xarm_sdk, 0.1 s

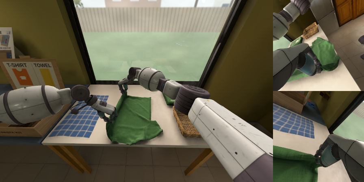R 948 123 68, 1 1 -100, 47 88 1, 0, tips 21 48 154, 31 64 155, 6 61 155. L 605 174 83, 0 0 -100, -10 99 0, 0, tips 16 -46 154, 27 -64 155, 6 -66 155. Base. Head 0 35. Camera 233 0 581, 82 0 -57, 0 -100 0
right.set_servo_cartesian([947.8, 122.9, 67.5, 179.2, 0.1, 151.9])
right.set_gripper_position(0)
right.move_thumb(21.1, 47.5, 153.8)
right.move_index(31.3, 63.8, 155.2)
right.move_middle(6.2, 61.0, 154.7)
left.set_servo_cartesian([605.1, 173.7, 83.1, -179.8, -0.2, -174.2])
left.set_gripper_position(0)
left.move_thumb(16.1, -46.4, 154.0)
left.move_index(27.1, -63.8, 155.1)
left.move_middle(5.7, -66.1, 154.6)
base.move(0.0, 0.0, 0.0)
head.move(0.0, 34.9)

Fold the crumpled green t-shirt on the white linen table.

right.set_servo_cartesian([944.8, 108.9, 66.0, 179.3, -0.1, 152.0])
right.move_thumb(24.5, 76.3, 142.2)
right.move_index(28.4, 44.6, 146.5)
right.move_middle(6.7, 52.0, 150.1)
left.set_servo_cartesian([602.1, 155.0, 79.4, -179.7, -0.2, -174.7])
left.move_thumb(24.2, -78.0, 141.8)
left.move_index(28.6, -44.1, 147.0)
left.move_middle(6.5, -56.8, 150.0)
base.move(0.0, -0.2, 0.0)
